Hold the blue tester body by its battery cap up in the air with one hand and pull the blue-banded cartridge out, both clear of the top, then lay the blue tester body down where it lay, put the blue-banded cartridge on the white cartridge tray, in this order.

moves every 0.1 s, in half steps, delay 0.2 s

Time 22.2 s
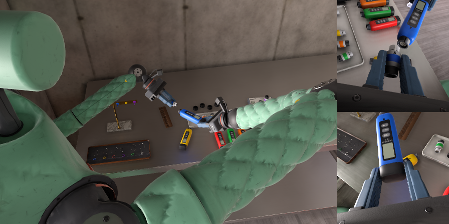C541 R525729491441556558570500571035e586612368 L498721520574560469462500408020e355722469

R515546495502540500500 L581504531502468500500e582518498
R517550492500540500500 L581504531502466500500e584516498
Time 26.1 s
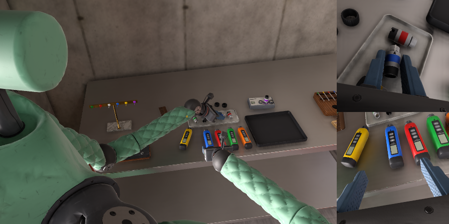C541 R536745469494556583600500507080e591676314 L558768545574559532539500408035e415734451

hold
hold
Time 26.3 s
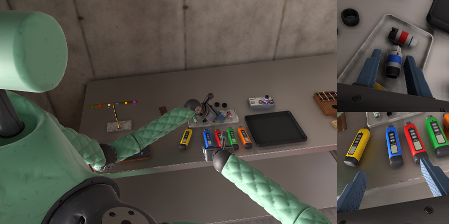C541 R536744468494556583600500507080e591676313 L558768545574559532539500408035e415734451

hold
hold
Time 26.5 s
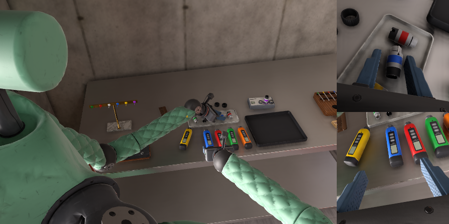C541 R536744468494556583600500507080e591676313 L558768545574559531539500408035e415734451

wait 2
L496496501
L494496501
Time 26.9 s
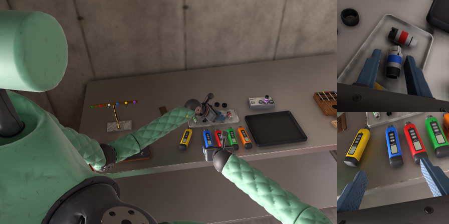C541 R536744468494556583600500507080e591676313 L558768545574559532539500408035e415734451

R496498499
hold
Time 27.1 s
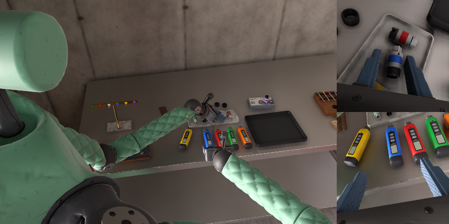C541 R536744468494556583600500507080e591676313 L557768545574559532539500408035e415734451

hold
L495488497
